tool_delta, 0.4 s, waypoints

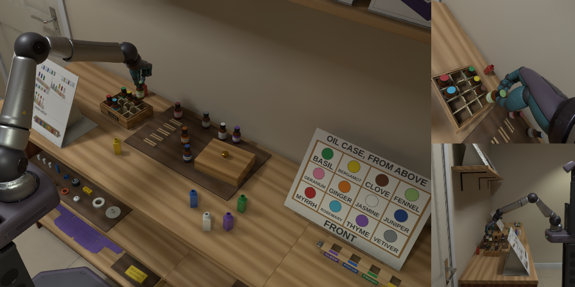R -297 1037 1517, 0 100 0, 21 0 98, 13, tips 15 32 124, 24 60 125, 7 60 126, -10 43 56, -22 42 51. Base. Camera 1207, 1 67 74, 100 -2 0

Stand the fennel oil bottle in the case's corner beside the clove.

R501501530499497500487t500517494i498492497m499490495r500500500l500500501 B500500500
